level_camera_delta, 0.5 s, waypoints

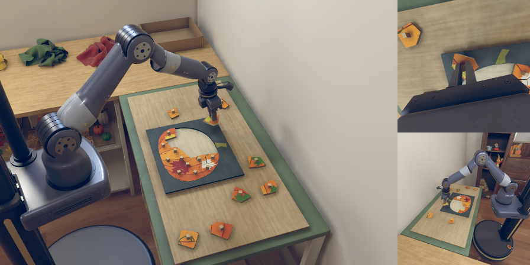R 54 1028 1225, 14 99 7, 44 0 -90, 11. Base. Camera 1915, 0 67 74, 100 0 0

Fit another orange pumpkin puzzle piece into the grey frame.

R384501435500535502489 B500500500
